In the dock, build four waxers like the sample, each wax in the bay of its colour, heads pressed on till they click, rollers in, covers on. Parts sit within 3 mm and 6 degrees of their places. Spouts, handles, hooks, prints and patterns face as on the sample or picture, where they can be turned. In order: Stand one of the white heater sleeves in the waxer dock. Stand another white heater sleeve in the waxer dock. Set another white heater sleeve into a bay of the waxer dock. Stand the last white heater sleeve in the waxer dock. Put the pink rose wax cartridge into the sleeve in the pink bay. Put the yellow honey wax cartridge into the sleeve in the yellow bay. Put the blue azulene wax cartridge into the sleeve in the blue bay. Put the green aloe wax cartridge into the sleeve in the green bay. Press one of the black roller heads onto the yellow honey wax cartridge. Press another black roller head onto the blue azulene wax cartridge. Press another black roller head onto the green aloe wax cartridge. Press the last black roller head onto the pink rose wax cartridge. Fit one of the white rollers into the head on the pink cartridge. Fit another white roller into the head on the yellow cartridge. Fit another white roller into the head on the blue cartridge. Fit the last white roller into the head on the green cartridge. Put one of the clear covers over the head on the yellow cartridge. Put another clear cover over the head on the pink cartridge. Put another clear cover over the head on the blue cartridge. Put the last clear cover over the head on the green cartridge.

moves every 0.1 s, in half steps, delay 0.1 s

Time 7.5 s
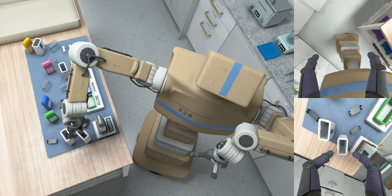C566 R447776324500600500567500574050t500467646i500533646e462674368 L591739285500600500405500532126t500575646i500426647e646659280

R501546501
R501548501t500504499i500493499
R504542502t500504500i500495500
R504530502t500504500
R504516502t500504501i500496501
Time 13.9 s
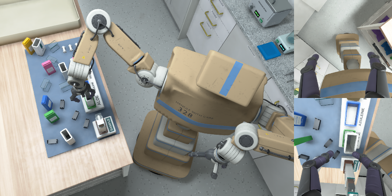C566 R444775362499600500590501543049t500467646i500533646e467675399 L591739285500600500405500532126t500575646i500426647e646659280

R458512394500484500500
R461512397499484499500
R462510401497484500500
R463510411499486501500
R469508423499488501500
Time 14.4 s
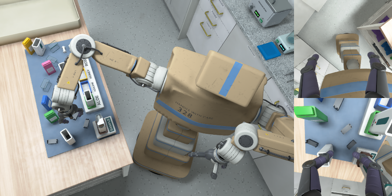C566 R433779336500600501583499555049t500467646i500533646e458682375 L591739285500600500405500532126t500575646i500426647e646659280

R477504437499490501500
R482502448499492501500
R488500467499494501500
R495500480
R499500493
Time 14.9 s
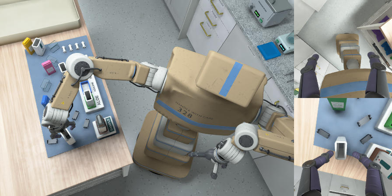C566 R427781322500600501579499561049t500467646i500533646e458684360 L591739285500600500405500532126t500575646i500426647e646659280

R501500499
R501500501
hold
hold
hold
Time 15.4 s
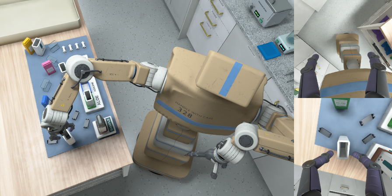C566 R426782321500600501579499561049t500467646i500533646e458684360 L591739285500600500405500532126t500575646i500426647e646659280

R503506503
R504518504499498501500
R504528504t500504500i500494500
R504532502i500496500
R501526501t500504500i500496500
R504516502t500504500i500496500
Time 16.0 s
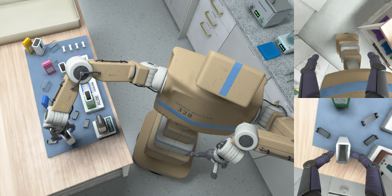C566 R426789321500600500578500562043t500470646i500529646e457688359 L591739285500600500405500532126t500575646i500426647e646659280

R504504502t500504500i500496500
Rt500504500i500496500
Rt500504500i500496500
Rt500499500i500500501
R503494503t500505499i500492498
R503486503t500511497i500483495
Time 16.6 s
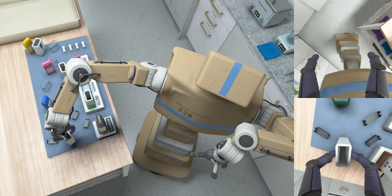C566 R426790321500600500578500562035t500474646i500526647e457688359 L591739285500600500405500532126t500575646i500426647e646659280

R503476506500502500500t500516495i500478492
R502466520500504500500
R502462540500506500500t500516495i500477492
R499464566500506500500
R499466586500508500500
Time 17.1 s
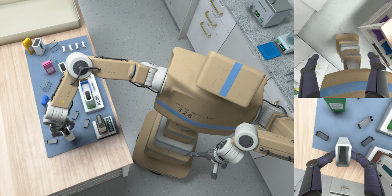C566 R426783329500600500581500559031t500476646i500524646e457685369 L591739285500600500405500532126t500575646i500426647e646659280

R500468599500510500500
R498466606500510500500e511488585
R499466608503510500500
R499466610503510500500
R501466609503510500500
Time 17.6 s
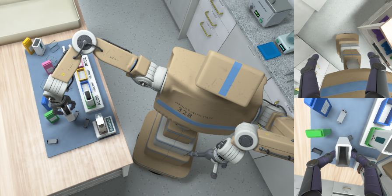C566 R425776355500600499585501552031t500476646i500524646e461681392 L591739285500600500405500532126t500575646i500426647e646659280

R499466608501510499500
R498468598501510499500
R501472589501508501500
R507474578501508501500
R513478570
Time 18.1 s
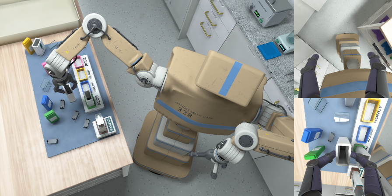C566 R426769380500600499589501545008t500486643i500511642e471674405 L591739285500600500405500532126t500575646i500426647e646659280

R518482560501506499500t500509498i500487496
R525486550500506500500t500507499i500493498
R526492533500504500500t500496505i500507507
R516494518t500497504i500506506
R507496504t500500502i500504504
